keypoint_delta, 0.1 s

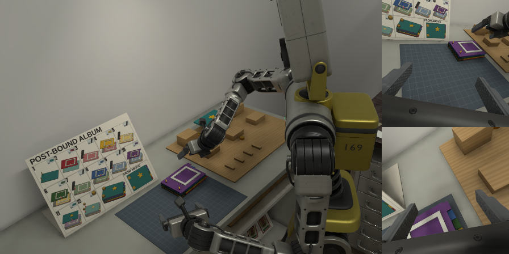R -69 889 1279, -46 72 52, 83 16 53, 101. L -105 847 900, -33 37 87, 94 0 35, 110. Base. Camera 973, -4 51 86, 100 8 0

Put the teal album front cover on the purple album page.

R506494536502499513524515486 L500500500 B500500500
